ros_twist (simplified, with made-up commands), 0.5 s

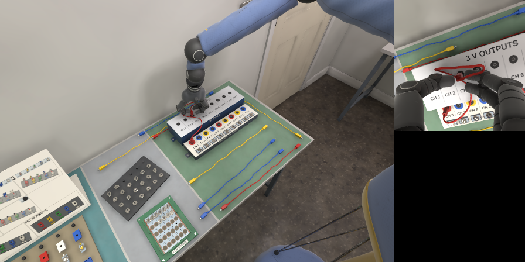R 702 -616 106, 14 -9 -99, -88 -47 -8, 18, tips 0 -20 158, 15 19 160, -15 22 161. Base. Camera 494 119 921, 15 -60 -79, -98 -20 -4

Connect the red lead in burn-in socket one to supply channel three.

twist: {linear: {x: 0.002, y: -0.002, z: 0.012}, angular: {x: 0.19, y: 0.19, z: -0.11}}
gripper: {position: 0.016}
thumb: {thumb_x: 0.000, thumb_y: 0.000, thumb_z: 0.000}
index: {index_x: 0.000, index_y: 0.000, index_z: 0.000}
middle: {middle_x: 0.000, middle_y: 0.000, middle_z: 0.000}
cmd_vel: {linear: {x: 0.000, y: 0.000}, angular: {z: 0.000}}
